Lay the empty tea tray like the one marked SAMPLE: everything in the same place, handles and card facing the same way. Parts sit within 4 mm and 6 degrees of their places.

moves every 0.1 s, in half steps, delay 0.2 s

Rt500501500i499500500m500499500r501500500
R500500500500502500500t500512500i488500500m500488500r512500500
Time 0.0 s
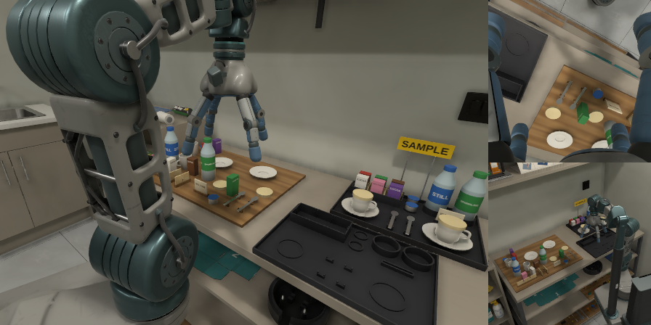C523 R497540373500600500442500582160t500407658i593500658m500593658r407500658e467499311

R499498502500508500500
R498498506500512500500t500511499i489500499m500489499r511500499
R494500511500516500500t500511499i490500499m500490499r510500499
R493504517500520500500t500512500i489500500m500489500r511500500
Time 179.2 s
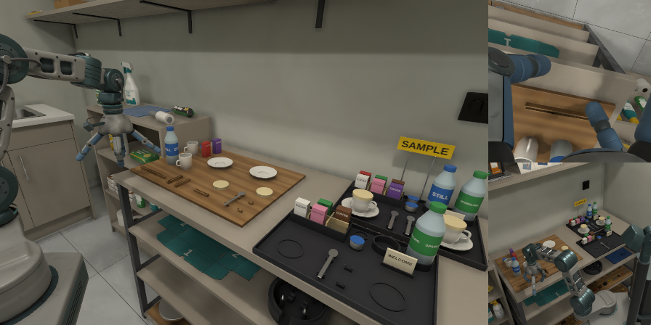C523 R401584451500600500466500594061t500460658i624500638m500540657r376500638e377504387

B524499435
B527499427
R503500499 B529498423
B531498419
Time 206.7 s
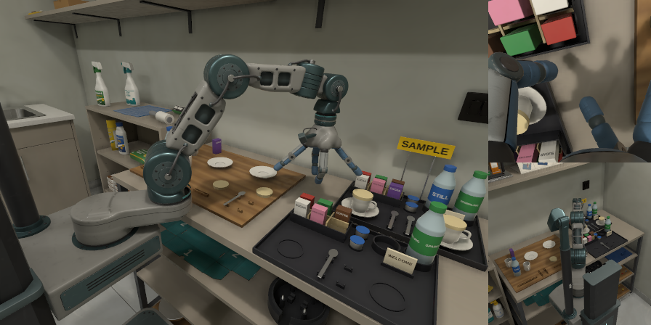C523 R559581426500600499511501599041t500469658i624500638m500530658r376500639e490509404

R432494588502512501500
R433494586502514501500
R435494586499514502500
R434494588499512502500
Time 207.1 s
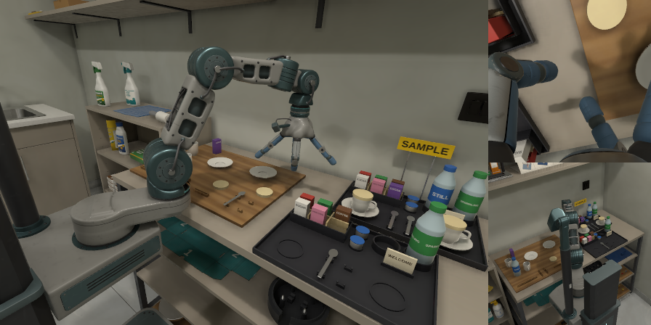C523 R544580445500600500521500598041t500469658i624500638m500530658r376500639e481506412

R432496590500512500500
R432496588500512500500
R432496590502512501500
R434498588502512501500
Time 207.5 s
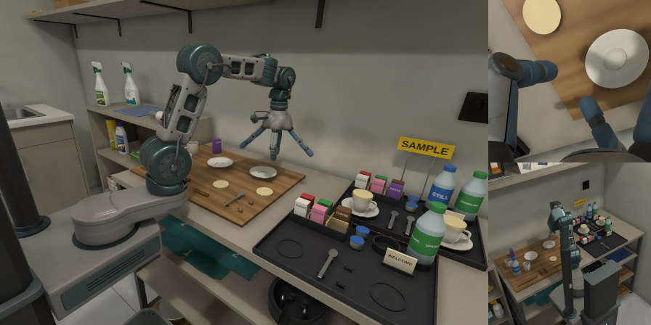C523 R530579464500600499530501595041t500469658i624500638m500530658r376500639e473505421

R434498588500512500500
R432498588500512500500
R432498590500512500500
R432500588500512500500
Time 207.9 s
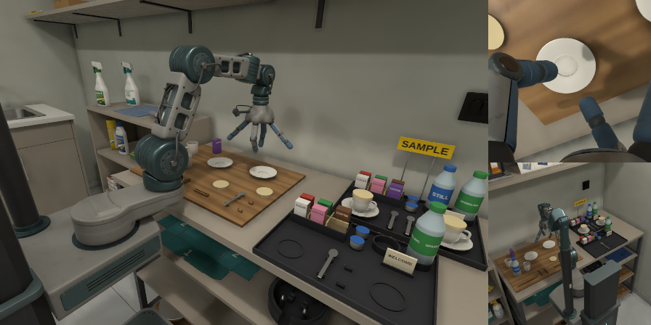C523 R516578483500600500539500592041t500469658i624500638m500530658r376500639e467506430

R434500588502512501500
R434502588502512501500
R435504586502514501500
R432504588500514500500
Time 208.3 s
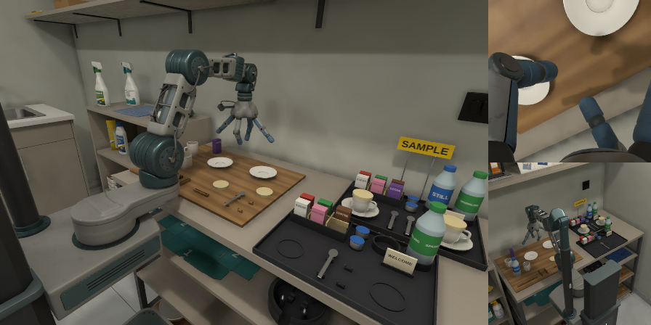C523 R501578502500600500547500588041t500469658i624500638m500530658r376500639e462509442

R432504588500512500500
R432506588502512501500
R435510586502514501500
R437512585500514500500
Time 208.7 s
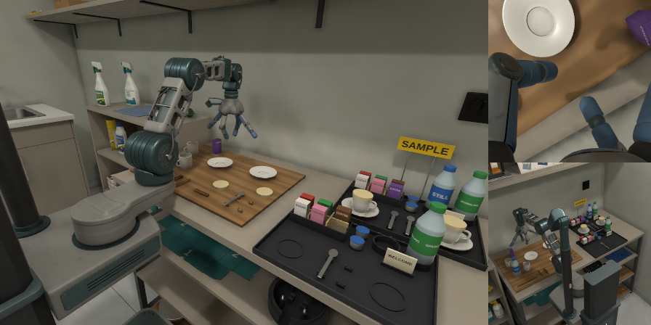C523 R487579520500600500556500583041t500469658i624500638m500530658r376500639e456515455

R444516577500514500500
R453518563503512499500
R468518542503510499500
R480518529502508501500
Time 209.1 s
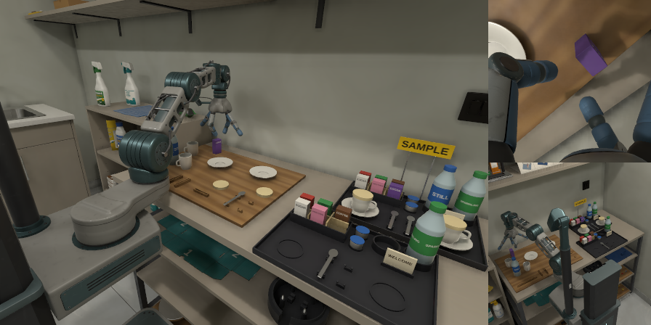C523 R475583536500600499564501577041t500469658i624500638m500530658r376500639e451527469

R491514516500506500500
hold
hold
hold
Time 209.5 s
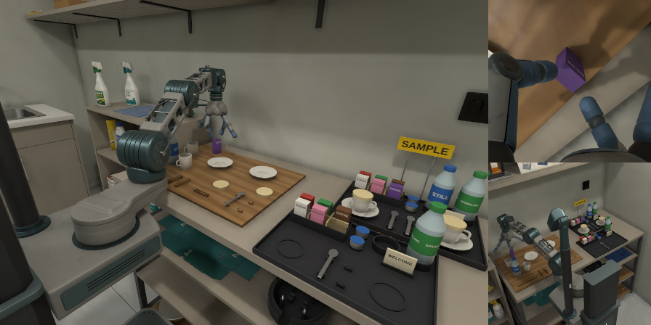C523 R472586540500600500568501574041t500469658i624500638m500530658r376500639e449531473

R502508501t500496500m500505500
R501518498
R501524498
R500524500
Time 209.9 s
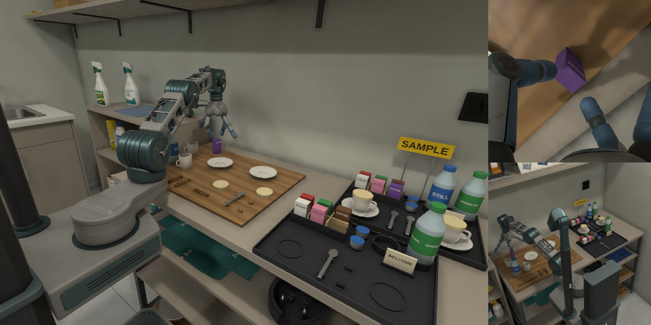C523 R472587540500600500567500574047t500466658i624500638m500533658r376500639e449531472

R502522501
R502518501
hold
hold
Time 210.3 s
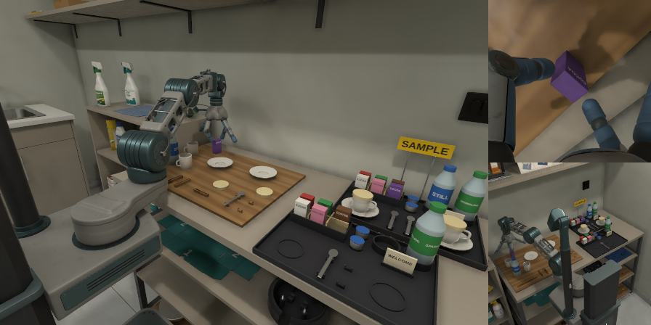C523 R472592540500600500567500574050t500465658i624500638m500535658r376500639e450530472

hold
Rt500506500m500494500
hold
Rt500506500m500494500
Rt500506500m500494500
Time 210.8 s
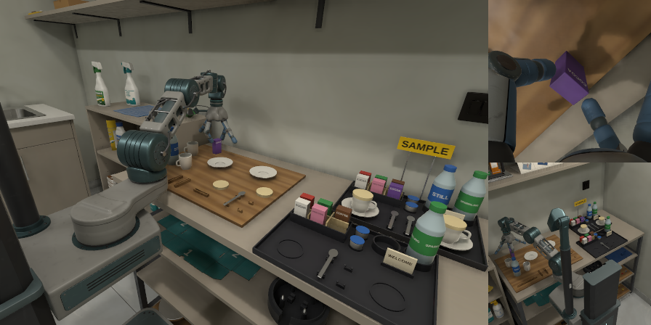C523 R472592540500600500567500574042t500470658i624500638m500531658r376500639e450530472

Rt500506500m500494500
Rt500501500m500499500
Rt500503498i499500501m500494497r501500501
Rt500504497i496500504m500492496r504500503
Rt500506498i494500505m500491497r506500505
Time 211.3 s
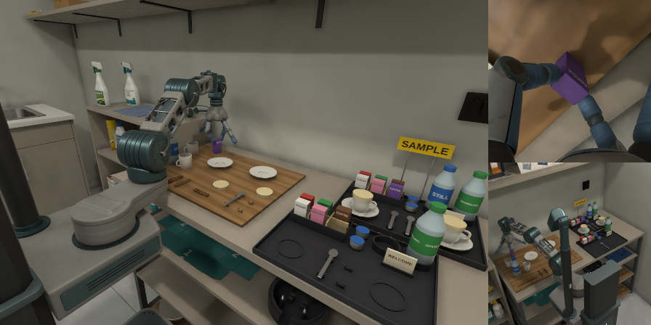C523 R472592540500600500567500574035t500474658i624500639m500528658r376500639e450530472

R501488498i494500505m500492497r507500506
R504476493500504500500i495500504r507500505
R514470477500512500500i494500505r507500505
R526470458500518500500
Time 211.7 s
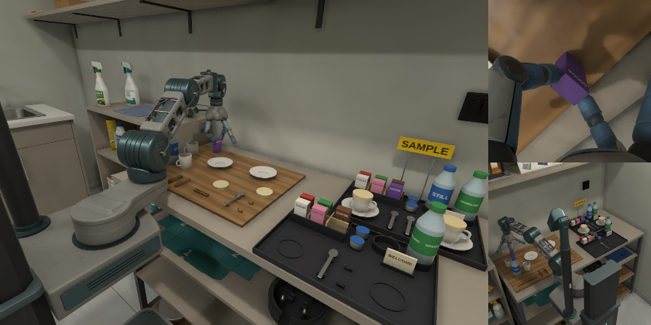C523 R472590540500600500568500573033t500474658i617500644m500527658r384500645e450529471

R541470437500522500500r506500504
R552470422500524500500i500500499
R558474409500526500500
R559476406500526500500
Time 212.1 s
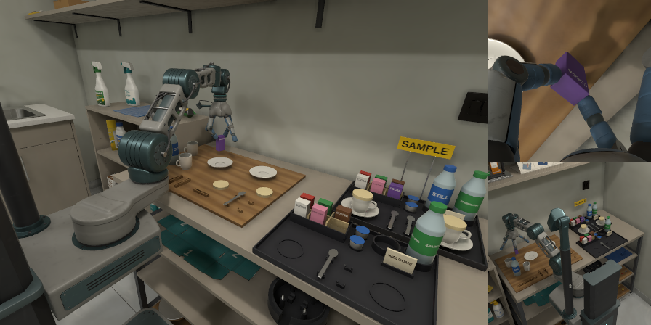C523 R480584528500600500579500562033t500474658i613500648m500527658r391500649e452518461

R559478406500526500500
R561480406497524501500
R562482404497524501500
R562484404498524499500e520476437
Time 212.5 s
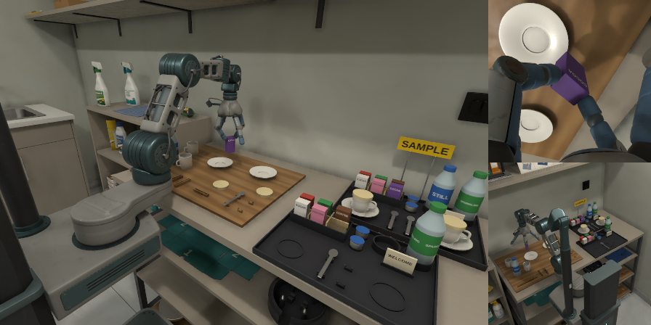C523 R493579508500600501589500546033t500474658i614500647m500527658r392500650e456509446

R561486406500524500500
R561486406500524500500
R562486404497524501500
R560486404497524501500
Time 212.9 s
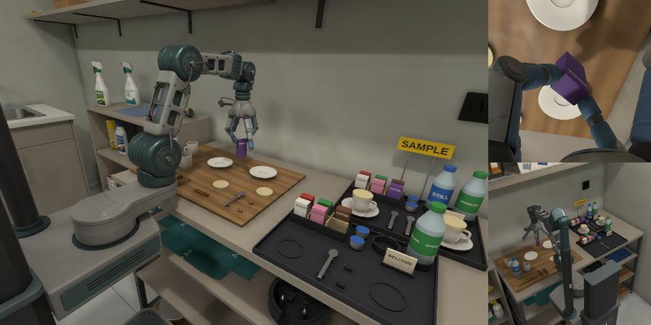C523 R506576488500600501596499529033t500474658i614500647m500527658r392500650e459504432

R562488404500524500500
R561490406500522500500
R561490406498522499500
R562490404498524499500
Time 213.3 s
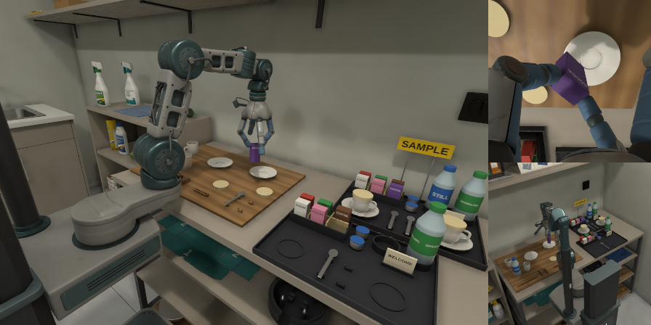C523 R519574467500600501599500512033t500474658i614500647m500527658r392500650e463502422

R562492404500524500500
R562492404500524500500
R561494406498524499500
R561494406498524499500
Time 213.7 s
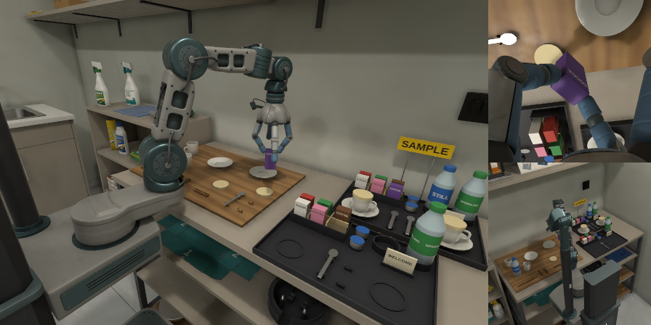C523 R532572447500600501600500495033t500474658i614500647m500527658r392500650e468502414

R561494406500524500500
R562494404500524500500
R562496404498524499500
R562498404498524499500
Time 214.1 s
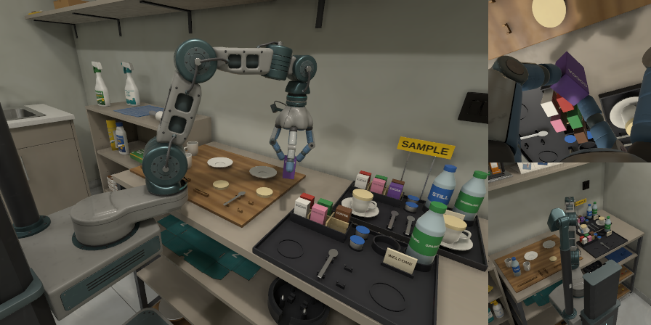C523 R546570426500600500597500477033t500474658i614500647m500527658r392500650e476503407

R562500404500524500500
R562502404500526500500
R561506408501526498500
R556508415501526498500
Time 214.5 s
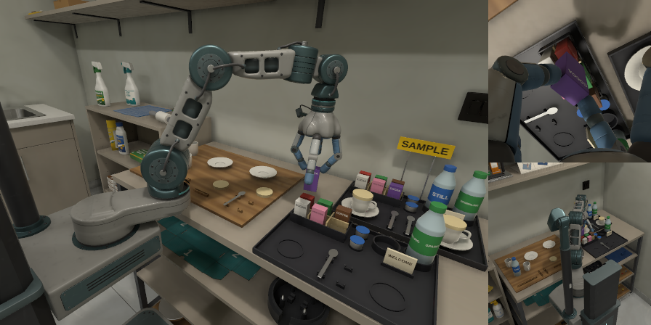C523 R559570406499600500592501460033t500474658i614500647m500527658r392500650e487507399

R547512425499524497500
R538518441498522499500
R524526465500516500500
R512532483501510498500
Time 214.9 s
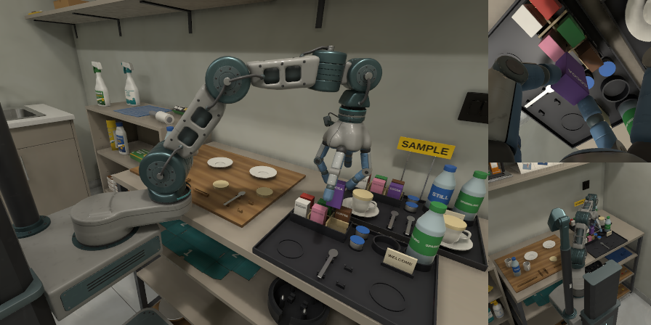C523 R569573390500600500583500444033t500474658i614500647m500527658r392500650e497513392

R502534494
R499532502
R499522502
hold
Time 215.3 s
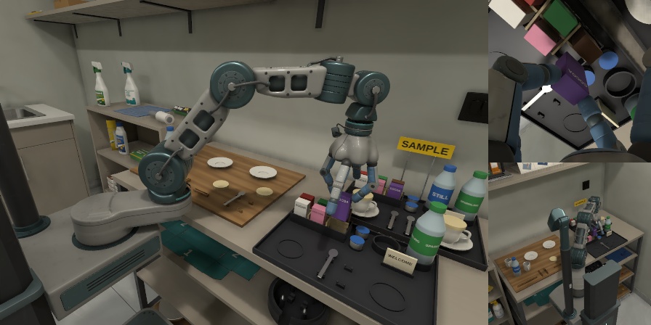C523 R571580388500600500580500440033t500474658i614500647m500527658r392500650e498513391

hold
hold
R504504499503502505500
R505508497506502508500
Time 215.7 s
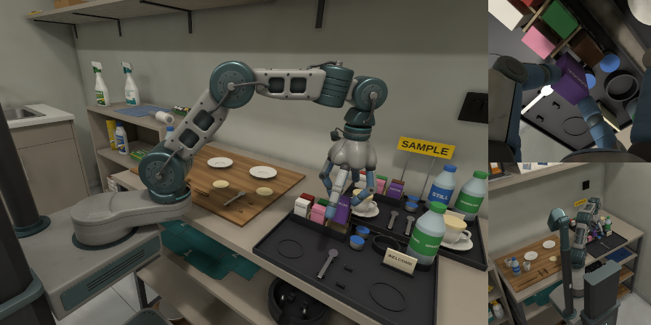C523 R571581388501600500580500441033t500474658i614500647m500527658r392500650e498513391

R508520494507502511500
R506528494507500511500e547532425
R502538494506500508500e534520433
R496542492507502504500
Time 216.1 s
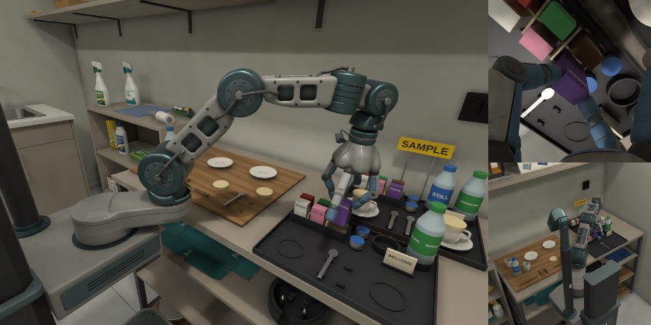C523 R572584388494600503580507440033t500474658i614500647m500527658r392500650e506519383

R493534502504500501500
R497524503
R501518498
R501514498
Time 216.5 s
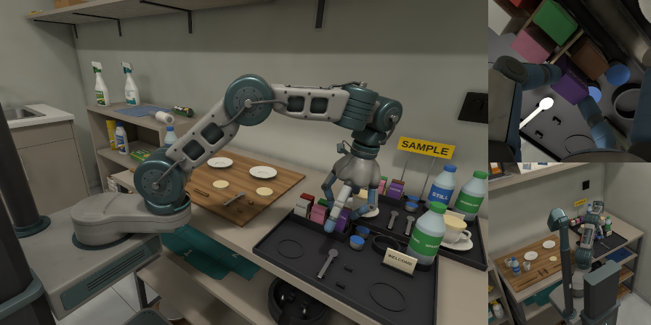C523 R572592387491599506579511440033t500474658i614500647m500527658r392500650e507519379

hold
R500502500
hold
hold
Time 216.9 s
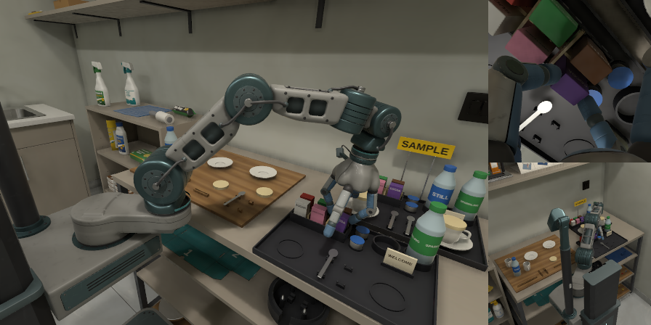C523 R572594387491599506579510440033t500474658i614500647m500527658r392500650e507519379

Rt500504498m500494498
Rt500501499m500498499
R502500501t500499500m500501500
Rt500497500m500503500
Rt500497500m500503500
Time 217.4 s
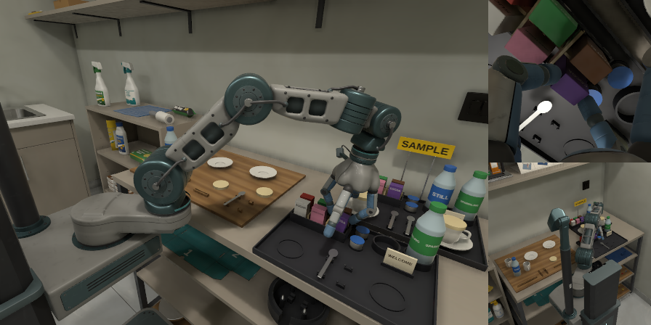C523 R572593387492599506579510440035t500474658i614500647m500528658r392500650e507519379

hold
Rt500498500i504500497m500501500r494500496
R501500498i507500494r489500492
R501498498r488500491
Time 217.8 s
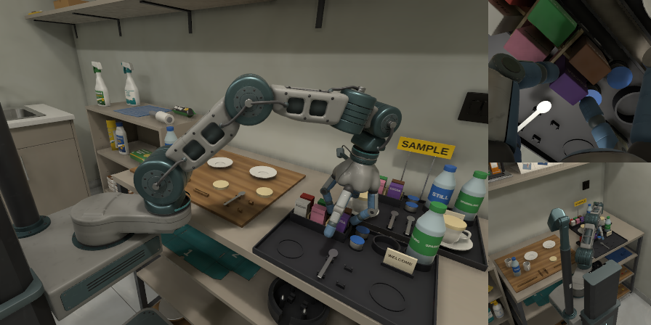C523 R572594387492599506579510440041t500471658i614500647m500530658r392500650e507519379

R501492498i506500495r490500492
R500486500i504500496
R499478502i503500497r496500497
R497470503e508508488
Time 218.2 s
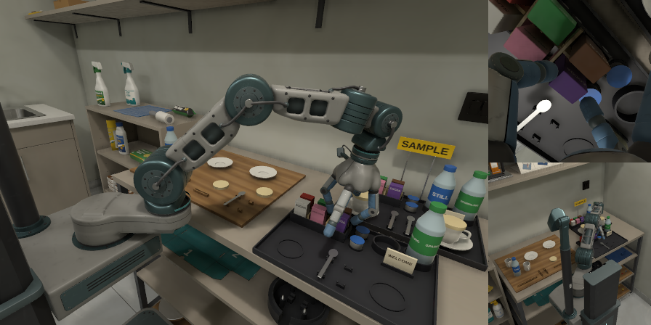C523 R572592386492599506579510440042t500470658i621500641m500531658r379500641e507520379

R493466517496498501500e495496496
R483468533492498499500i501500499r499500499e476476517
R468474561492496499500
R459480577492494498500
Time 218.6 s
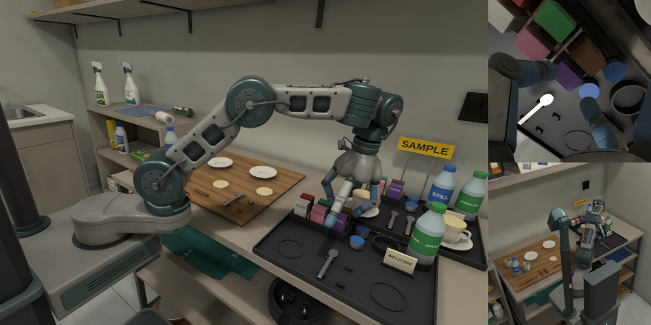C523 R571586389492600504580509440042t500470658i623500639m500531658r376500639e505518379

R461492576495494496500
R464502568499496497500
R472510554500496500500
R482514536502496501500
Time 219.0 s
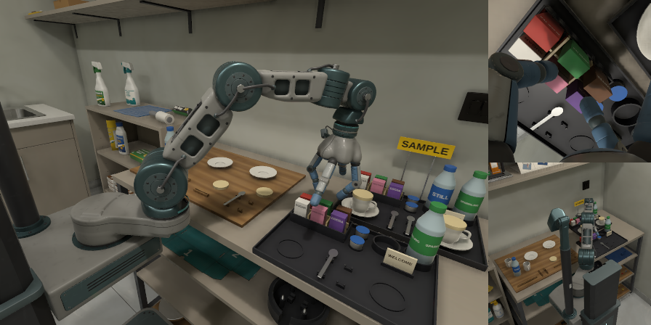C523 R564583403494600499582505443042t500470658i624500638m500531658r376500638e497512387

R493510517
R498502506
hold
hold
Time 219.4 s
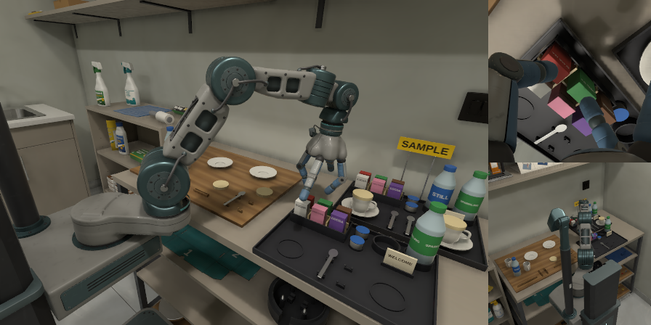C523 R560585410494600500583505444042t500470658i624500638m500531658r376500638e496511389

hold
Rt500493502i497500503m500507502r503500503
Rt500473506i488500510m500527506r513500510
Rt500453504i477500516m500545504r523500516
Rt500451498i474500516m500549498r526500516
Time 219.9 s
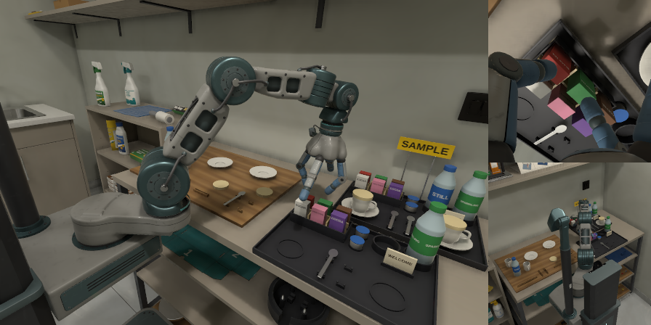C523 R560585410494600500583505444060t500460661i620500641m500539661r380500642e496511389

Rt500464494i480500510m500540494r519500510
Rr511500505
Rm500511497
hold
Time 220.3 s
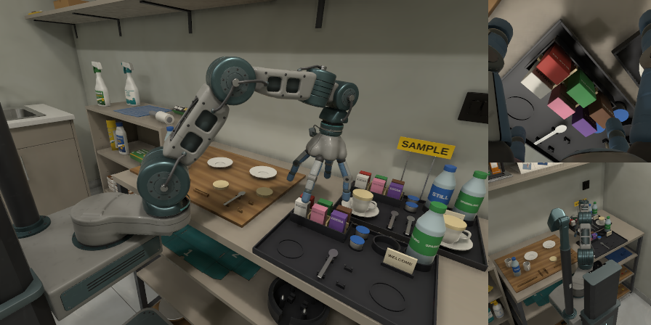C523 R560585410494600500583505444160t500408658i595500657m500590659r405500657e496511389

Rt500504499i495500500m500496499r506500500
R495494509t500512499i487500500m500488499r512500500
R489488522501498498500t500511500i488500500m500489500r512500500
R478488543499496497500t500512500i488500500m500489500r511500500
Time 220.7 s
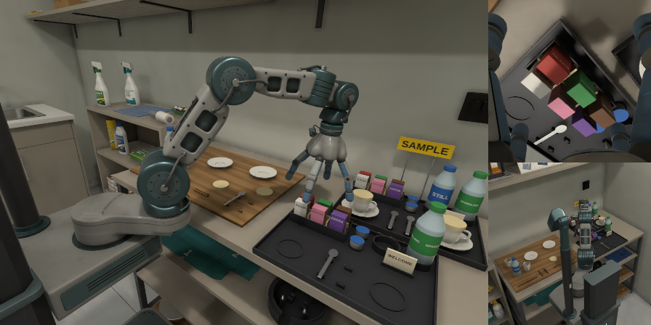C523 R560585411494600500583505444156t500412658i588500658m500588658r412500658e496511389

R469494559499496497500t500502500i498500500m500498500r501500500
R461500578499494497500t500505500i494500501m500493501r506500501
R456504587499494497500t500504500i496500500m500496500r504500500
R453508596499494497500r504500500
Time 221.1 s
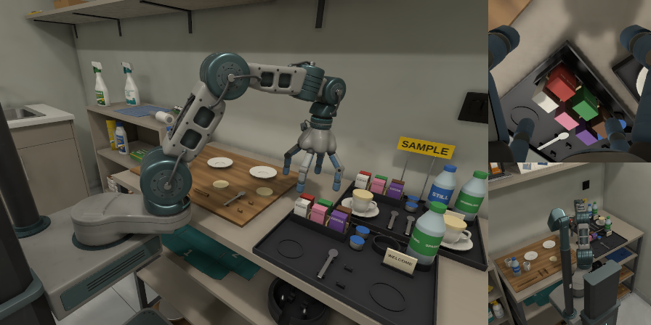C523 R554583422495600499585504447138t500422658i579500658m500579658r420500658e491509395

R450514598499494497500m500498499r503500499
R451516596501494498500t500503500i497500500m500497500r503500500
R451516596501494498500t500501500i499500500m500499500r501500500e487504542
R453520596501494498500
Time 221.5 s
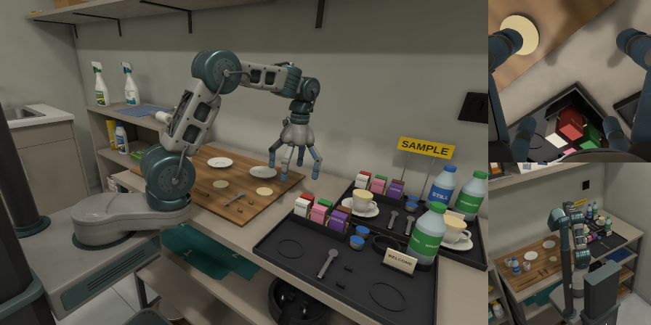C523 R544586443497600498587501451129t500426658i574500658m500574658r426500658e486508405

R453522594501494498500t500499500i501500500
R451524594503494499500
R453526590503494499500
R461528578503496499500
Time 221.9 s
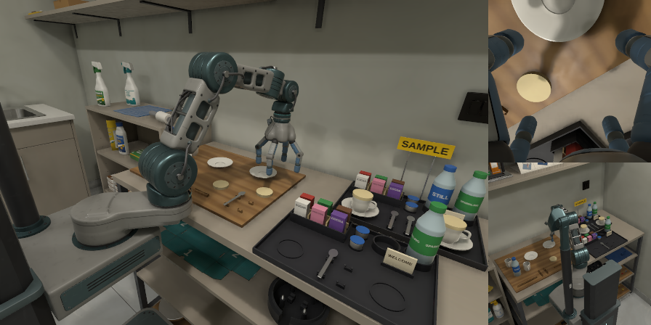C523 R534591463499600499589500454129t500426658i574500658m500574658r426500658e483509415

R469528566503496499500
R477526545503496499500
R485522527
R494514513
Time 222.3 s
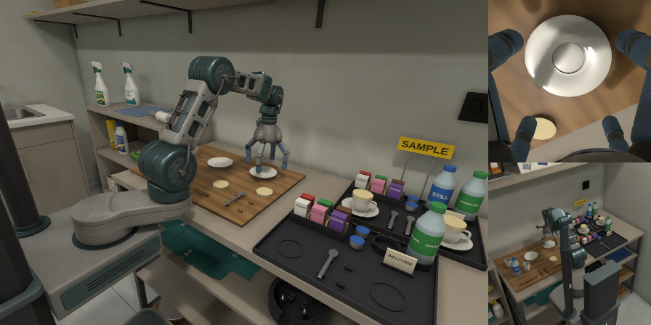C523 R526597477500600500590500457129t500426658i574500658m500574658r426500658e482512424

R499506504
hold
hold
R500508500t500504500i496500500m500496500r504500500
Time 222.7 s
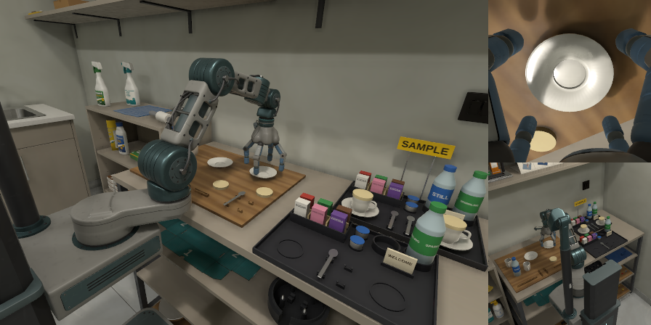C523 R526599479500600500591500457129t500426658i574500658m500574658r426500658e482512425

R500518500
R501524498t500505500i496500500m500496500r504500500
R501526498t500505500i496500500m500496500r504500500
R498522499t500505500i496500500m500496500r504500500
